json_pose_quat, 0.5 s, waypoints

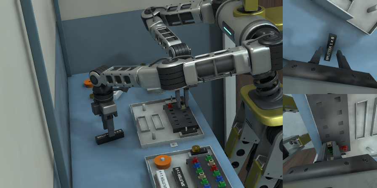R 261 -97 42, 0 0 -100, 100 0 0, 18. L 550 3 44, 0 0 -100, -23 97 0, 46. Base. Camera 579 1427 897, -10 -88 -46, -98 16 -10
{"right": {"position": [0.261, -0.097, 0.042], "rotation": [0.000, 0.707, 0.707, 0.000], "gripper": 0.018}, "left": {"position": [0.550, 0.003, 0.044], "rotation": [0.000, 0.118, -0.993, 0.002], "gripper": 0.046}, "base": [0.000, 0.000, 0.000]}

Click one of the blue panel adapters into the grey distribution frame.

{"right": {"position": [0.291, -0.198, 0.078], "rotation": [0.000, 0.707, 0.707, -0.001]}}
